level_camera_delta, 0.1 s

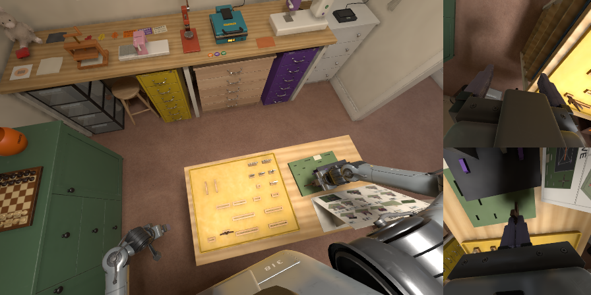R 527 928 146, 0 100 0, 27 0 -96, 5. L -308 893 -99, 0 100 0, 89 0 45, 93. Base. Head -23 69. Camera 1051, 0 93 36, 100 0 0

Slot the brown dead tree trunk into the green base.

R500501500500500500495 L500500500 B500500500
